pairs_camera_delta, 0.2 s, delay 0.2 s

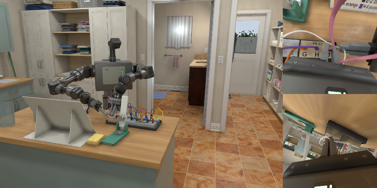R -264 145 1682, 79 55 -26, 6 34 94, 3. L -220 147 1671, -29 90 -32, -88 -11 47, 11. Base. Camera 631, 0 -97 -25

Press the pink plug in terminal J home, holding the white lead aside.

R: position x=+0 y=+0 z=+0 rotation rx=+0.0 ry=+0.1 rz=+0.0 grip=+1 | L: position x=+0 y=+13 z=+5 rotation rx=+0.1 ry=+0.1 rz=+0.1 grip=-10 | base forward=+0 left=+0 turn_left=+0.0
